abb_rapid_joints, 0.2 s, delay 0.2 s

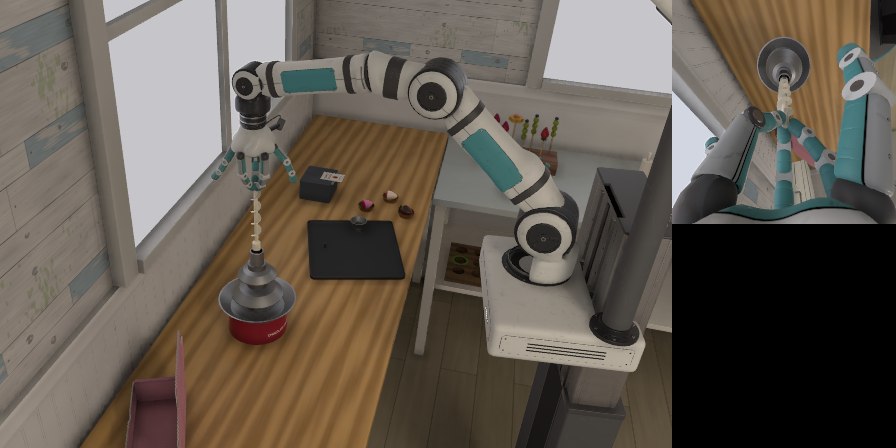R joints 14 40 63 0 77 -112, 704 -154 1215, -1 0 -100, -15 99 0, 3, tips 0 -9 146, 89 -29 145, 7 9 146, -5 7 146, -95 -31 143. Torso joints 813. Base. Camera 378 1226 2004, 8 -84 -53, -99 -12 5
MoveAbsJ [13.6,40.4,62.9,0.1,76.9,-112.2], vmax, fine, tool0;
g_MoveTo 3.5;
Set_thumb [0.0,-9.3,145.6];
Set_index [89.2,-28.5,144.8];
Set_middle [6.9,8.6,146.4];
Set_ring [-5.1,7.3,146.2];
Set_little [-95.3,-30.8,143.0];
Set_torso [812.9];
Set_base [0.0,0.0,0.0];

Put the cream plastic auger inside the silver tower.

MoveAbsJ [13.6,40.7,63.8,0.0,75.7,-110.8], vmax, fine, tool0;
g_MoveTo 0.0;
Set_thumb [0.0,7.9,134.1];
Set_index [89.3,-28.5,144.7];
Set_middle [-2.5,-5.6,135.9];
Set_ring [3.8,-4.8,137.0];
Set_little [-100.3,-32.6,139.6];
